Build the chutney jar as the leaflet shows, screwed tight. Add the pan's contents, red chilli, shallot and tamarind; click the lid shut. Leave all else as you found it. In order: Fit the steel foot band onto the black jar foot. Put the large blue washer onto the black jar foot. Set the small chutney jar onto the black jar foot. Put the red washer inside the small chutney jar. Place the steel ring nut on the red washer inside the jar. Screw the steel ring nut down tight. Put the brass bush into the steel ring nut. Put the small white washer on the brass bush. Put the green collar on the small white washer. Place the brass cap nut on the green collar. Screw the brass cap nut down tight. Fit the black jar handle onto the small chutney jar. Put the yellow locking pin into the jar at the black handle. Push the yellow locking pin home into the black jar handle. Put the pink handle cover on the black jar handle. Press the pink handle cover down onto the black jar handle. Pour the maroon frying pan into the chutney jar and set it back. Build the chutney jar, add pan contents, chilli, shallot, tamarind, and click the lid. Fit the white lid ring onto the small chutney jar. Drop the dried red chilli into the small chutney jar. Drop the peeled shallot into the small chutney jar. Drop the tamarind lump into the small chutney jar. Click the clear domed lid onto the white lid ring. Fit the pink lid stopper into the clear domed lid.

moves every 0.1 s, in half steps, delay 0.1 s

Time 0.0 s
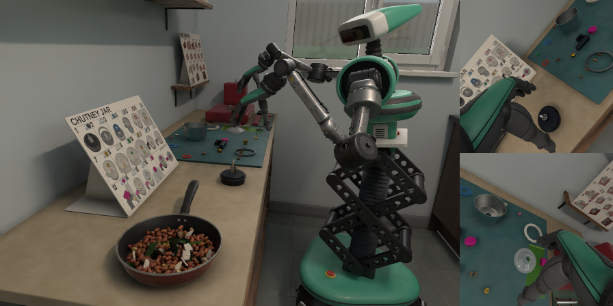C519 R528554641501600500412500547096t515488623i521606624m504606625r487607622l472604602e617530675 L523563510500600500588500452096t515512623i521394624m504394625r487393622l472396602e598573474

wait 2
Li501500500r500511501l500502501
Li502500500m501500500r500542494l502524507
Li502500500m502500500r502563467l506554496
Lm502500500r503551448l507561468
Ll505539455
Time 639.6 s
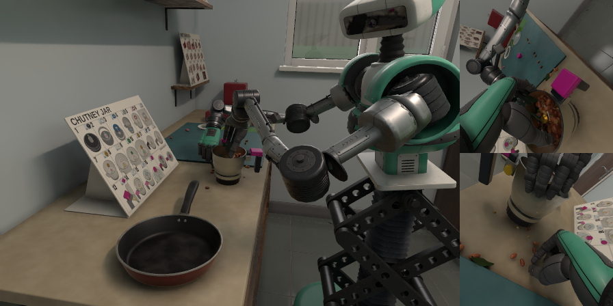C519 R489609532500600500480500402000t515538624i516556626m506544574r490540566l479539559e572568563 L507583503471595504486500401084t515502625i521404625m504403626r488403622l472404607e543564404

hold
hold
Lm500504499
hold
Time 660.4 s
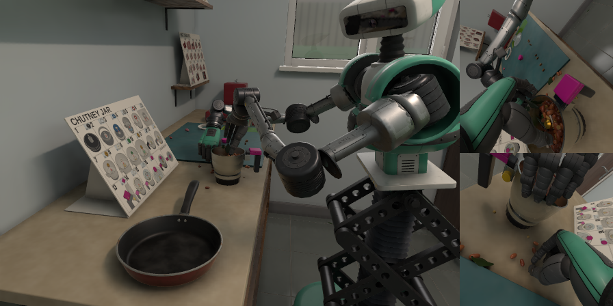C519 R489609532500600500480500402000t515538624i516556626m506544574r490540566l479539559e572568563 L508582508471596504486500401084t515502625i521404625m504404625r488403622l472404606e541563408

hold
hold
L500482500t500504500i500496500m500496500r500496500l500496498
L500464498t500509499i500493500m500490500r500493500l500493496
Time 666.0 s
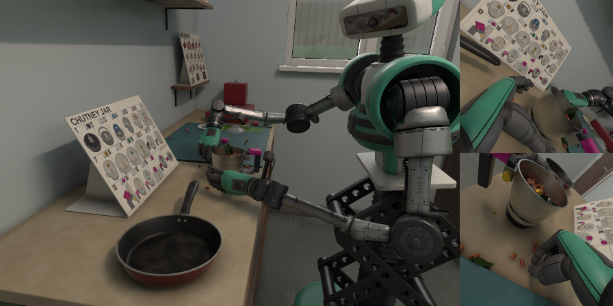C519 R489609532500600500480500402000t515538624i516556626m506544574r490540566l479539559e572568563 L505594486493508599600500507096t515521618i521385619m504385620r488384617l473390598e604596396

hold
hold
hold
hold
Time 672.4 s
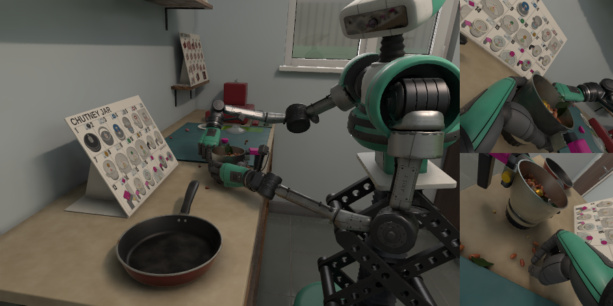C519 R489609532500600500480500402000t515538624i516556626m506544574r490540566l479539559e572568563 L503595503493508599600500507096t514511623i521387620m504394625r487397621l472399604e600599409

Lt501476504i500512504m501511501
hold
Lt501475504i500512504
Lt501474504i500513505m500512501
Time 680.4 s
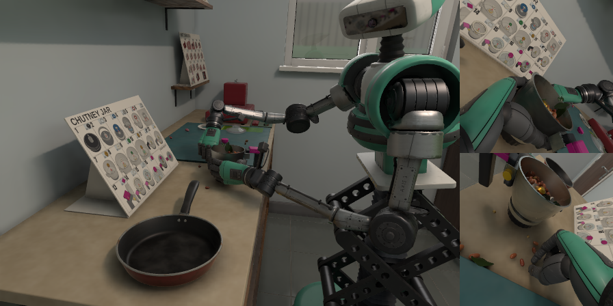C519 R489609532500600500480500402000t515538624i516556626m506544574r490540566l479539559e572568563 L503593503493508599600500507096t512508624i521388620m503393625r487397622l472399604e599599408

hold
hold
hold
hold
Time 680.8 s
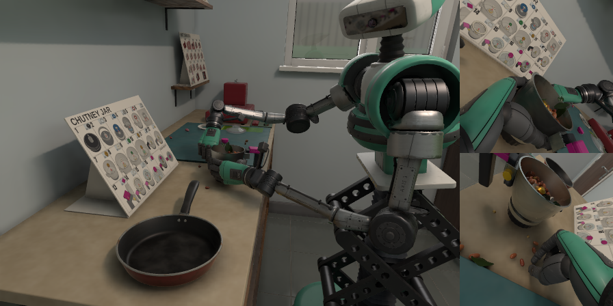C519 R489609532500600500480500402000t515538624i516556626m506544574r490540566l479539559e572568563 L503593503493508599600500507096t512508624i521388620m503393625r487397622l472399604e599599408

hold
hold
hold
hold
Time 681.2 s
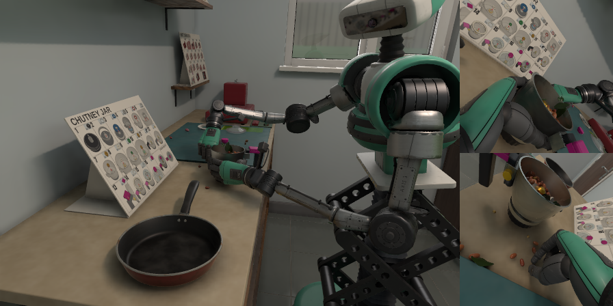C519 R489609532500600500480500402000t515538624i516556626m506544574r490540566l479539559e572568563 L503593503493508599600500507096t512508624i521388620m503393625r487397622l472399604e599599408

hold
hold
hold
hold
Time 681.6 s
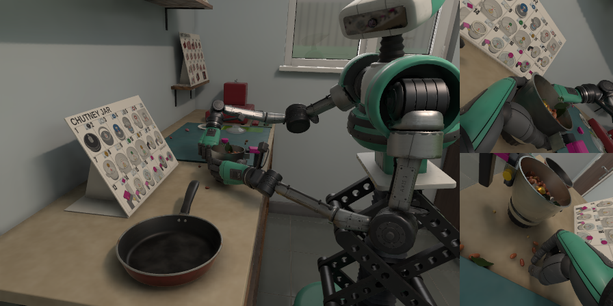C519 R489609532500600500480500402000t515538624i516556626m506544574r490540566l479539559e572568563 L503593503493508599600500507096t512508624i521388620m503393625r487397622l472399604e599599408

hold
hold
hold
hold
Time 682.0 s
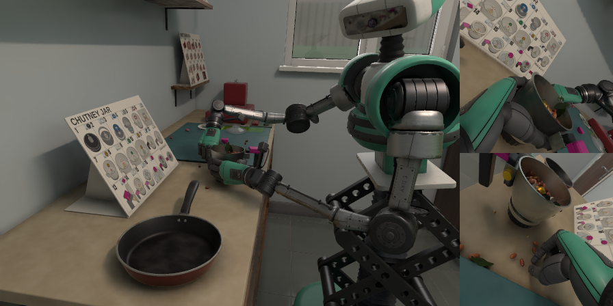C519 R489609532500600500480500402000t515538624i516556626m506544574r490540566l479539559e572568563 L503593503493508599600500507096t512508624i521388620m503393625r487397622l472399604e599599408

hold
hold
hold
hold
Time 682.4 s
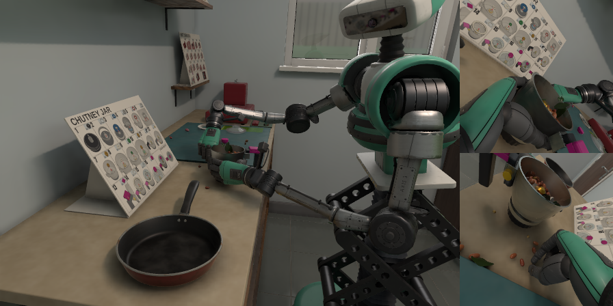C519 R489609532500600500480500402000t515538624i516556626m506544574r490540566l479539559e572568563 L503593503493508599600500507096t512508624i521388620m503393625r487397622l472399604e599599408

hold
hold
hold
hold
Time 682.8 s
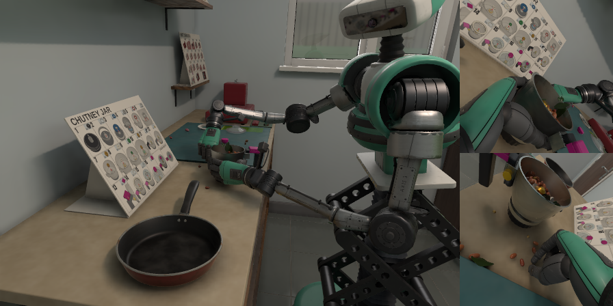C519 R489609532500600500480500402000t515538624i516556626m506544574r490540566l479539559e572568563 L503593503493508599600500507096t512508624i521388620m503393625r487397622l472399604e599599408

hold
hold
hold
hold
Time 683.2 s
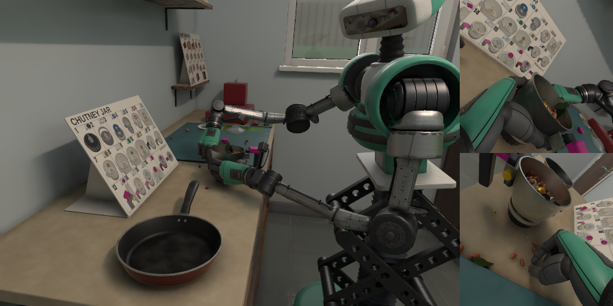C519 R489609532500600500480500402000t515538624i516556626m506544574r490540566l479539559e572568563 L503593503493508599600500507096t512508624i521388620m503393625r487397622l472399604e599599408

hold
hold
hold
hold
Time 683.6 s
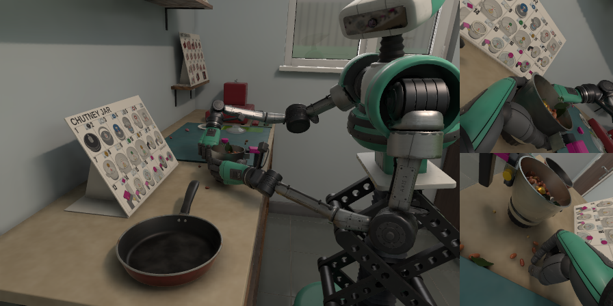C519 R489609532500600500480500402000t515538624i516556626m506544574r490540566l479539559e572568563 L503593503493508599600500507096t512508624i521388620m503393625r487397622l472399604e599599408

hold
hold
hold
hold
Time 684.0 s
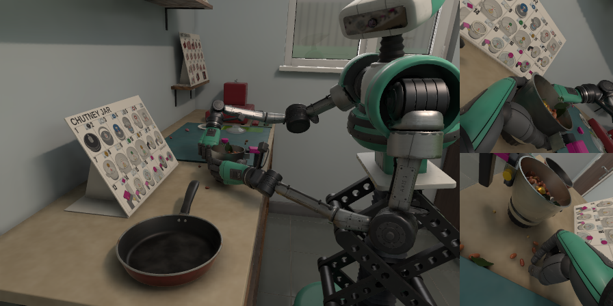C519 R489609532500600500480500402000t515538624i516556626m506544574r490540566l479539559e572568563 L503593503493508599600500507096t512508624i521388620m503393625r487397622l472399604e599599408

hold
hold
hold
hold
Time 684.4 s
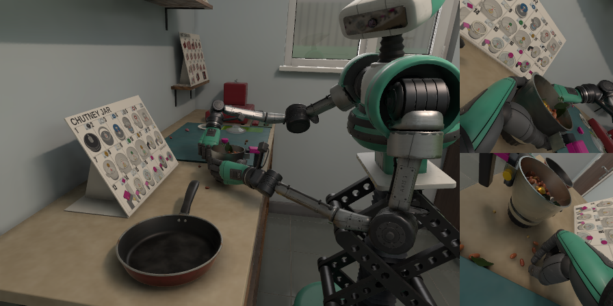C519 R489609532500600500480500402000t515538624i516556626m506544574r490540566l479539559e572568563 L503593503493508599600500507096t512508624i521388620m503393625r487397622l472399604e599599408

hold
hold
hold
hold
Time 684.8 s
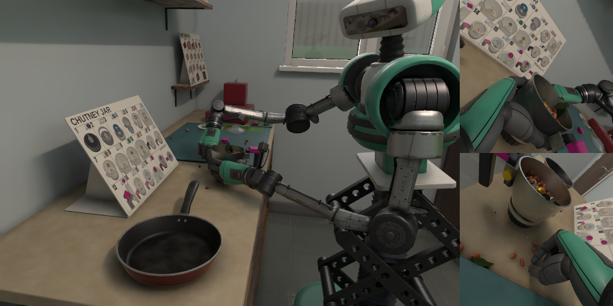C519 R489609532500600500480500402000t515538624i516556626m506544574r490540566l479539559e572568563 L503593503493508599600500507096t512508624i521388620m503393625r487397622l472399604e599599408

hold
hold
hold
hold
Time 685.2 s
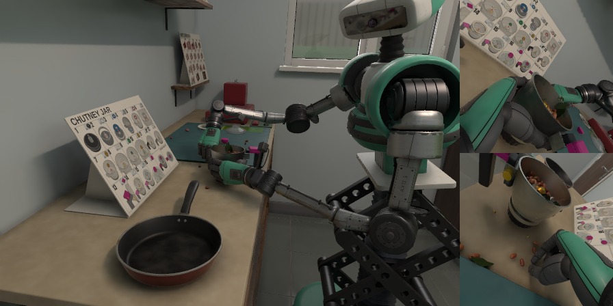C519 R489609532500600500480500402000t515538624i516556626m506544574r490540566l479539559e572568563 L503593503493508599600500507096t512508624i521388620m503393625r487397622l472399604e599599408

hold
hold
hold
hold
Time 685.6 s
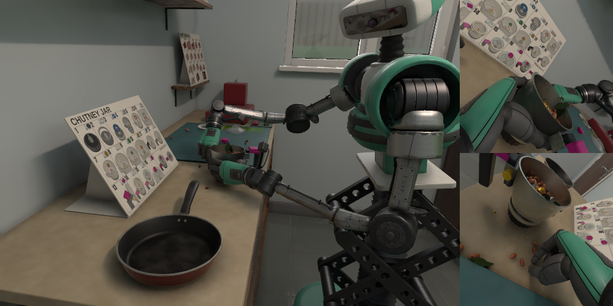C519 R489609532500600500480500402000t515538624i516556626m506544574r490540566l479539559e572568563 L503593503493508599600500507096t512508624i521388620m503393625r487397622l472399604e599599408

hold
hold
hold
hold
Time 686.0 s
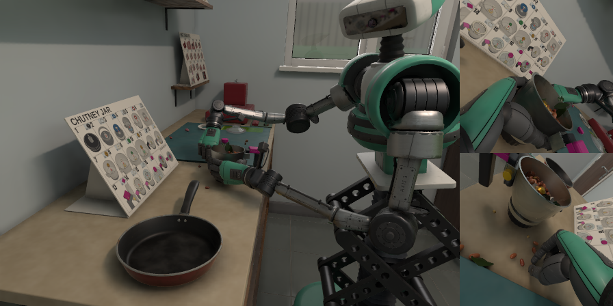C519 R489609532500600500480500402000t515538624i516556626m506544574r490540566l479539559e572568563 L503593503493508599600500507096t512508624i521388620m503393625r487397622l472399604e599599408

hold
hold
hold
hold
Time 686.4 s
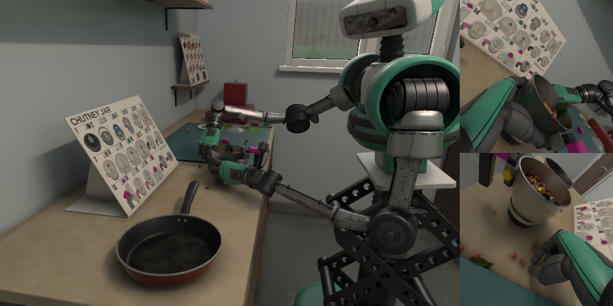C519 R489609532500600500480500402000t515538624i516556626m506544574r490540566l479539559e572568563 L503593503493508599600500507096t512508624i521388620m503393625r487397622l472399604e599599408

hold
hold
hold
hold
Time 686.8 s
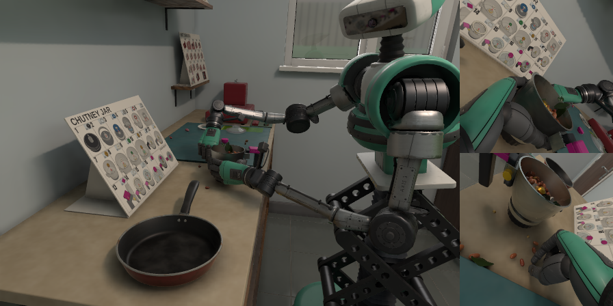C519 R489609532500600500480500402000t515538624i516556626m506544574r490540566l479539559e572568563 L503593503493508599600500507096t512508624i521388620m503393625r487397622l472399604e599599408

hold
hold
hold
hold
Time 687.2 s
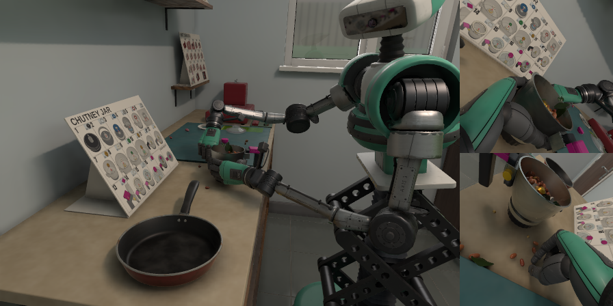C519 R489609532500600500480500402000t515538624i516556626m506544574r490540566l479539559e572568563 L503593503493508599600500507096t512508624i521388620m503393625r487397622l472399604e599599408

hold
hold
hold
hold
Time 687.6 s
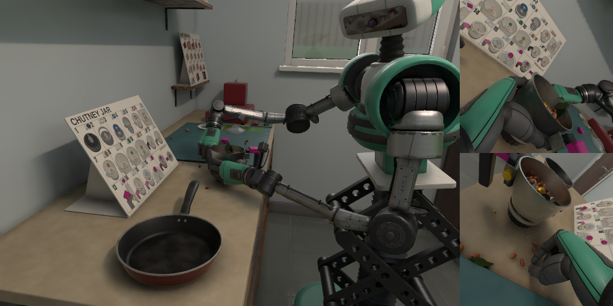C519 R489609532500600500480500402000t515538624i516556626m506544574r490540566l479539559e572568563 L503593503493508599600500507096t512508624i521388620m503393625r487397622l472399604e599599408

hold
hold
hold
hold
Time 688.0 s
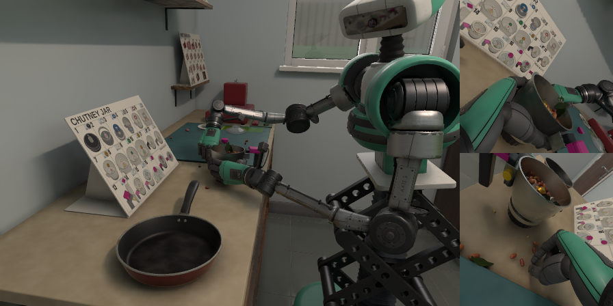C519 R489609532500600500480500402000t515538624i516556626m506544574r490540566l479539559e572568563 L503593503493508599600500507096t512508624i521388620m503393625r487397622l472399604e599599408

hold
hold
hold
hold
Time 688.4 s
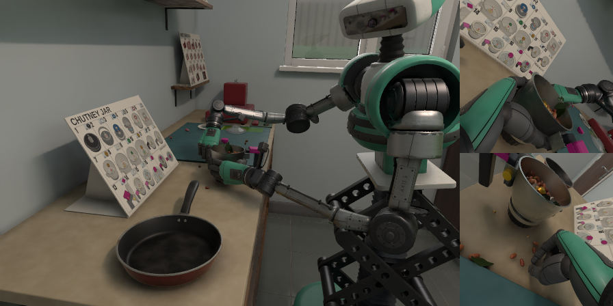C519 R489609532500600500480500402000t515538624i516556626m506544574r490540566l479539559e572568563 L503593503493508599600500507096t512508624i521388620m503393625r487397622l472399604e599599408

hold
hold
hold
hold
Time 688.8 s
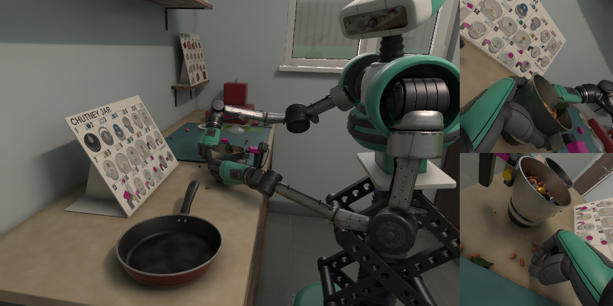C519 R489609532500600500480500402000t515538624i516556626m506544574r490540566l479539559e572568563 L503593503493508599600500507096t512508624i521388620m503393625r487397622l472399604e599599408

hold
hold
hold
hold
